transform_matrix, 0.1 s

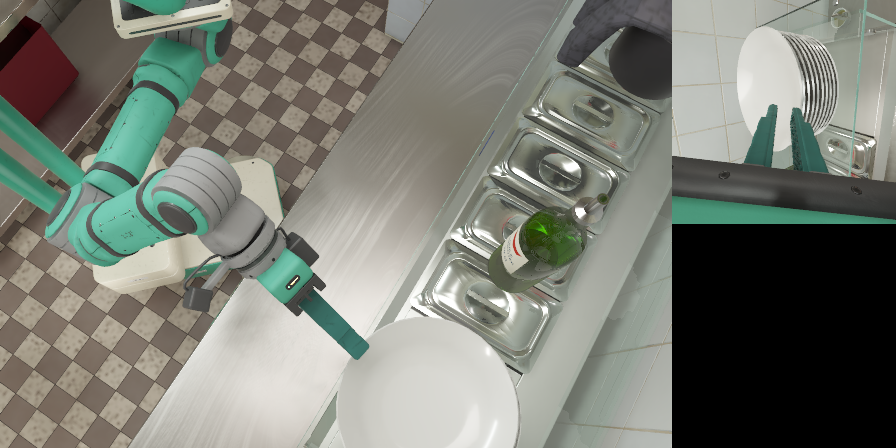R 207 -657 610, 47 -63 -62, -31 54 -78, 18. Camera 174 -724 1357, 6 28 -96, 97 -22 0
matrix: -0.827 -0.306 0.472 0.207 -0.559 0.540 -0.630 -0.657 -0.062 -0.784 -0.617 0.610; gripper: 0.018

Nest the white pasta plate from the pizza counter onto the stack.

matrix: -0.826 -0.337 0.451 0.191 -0.561 0.566 -0.604 -0.637 -0.052 -0.752 -0.657 0.629; gripper: 0.042
